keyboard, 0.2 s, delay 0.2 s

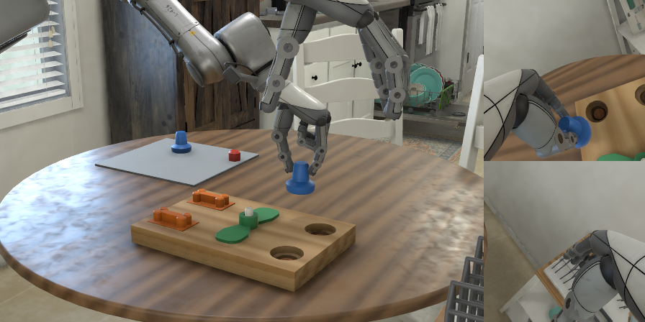R 88 141 658, -1 100 0, 99 1 -15, 104, tips 9 -10 133, 25 112 135, 7 113 135, -11 113 131. L 100 341 1066, -1 100 0, -96 -1 30, 12, tips 15 -30 134, 16 -68 136, 7 -48 68, -11 -47 60. Base. Camera 470, 0 30 95, 100 1 0

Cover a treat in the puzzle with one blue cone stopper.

L> d9 f14 s14 x12
